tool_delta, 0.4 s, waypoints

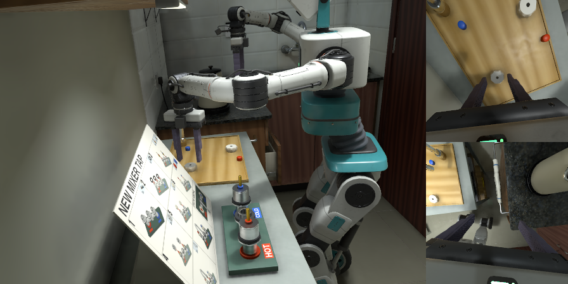R 97 298 1526, 0 100 0, 20 0 98, 128. L -122 474 1051, 0 100 0, 96 0 -30, 60. Base. Camera 1367, -3 37 93, 100 9 0

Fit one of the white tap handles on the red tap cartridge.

R501500499 L500500504500500500500 B499500500
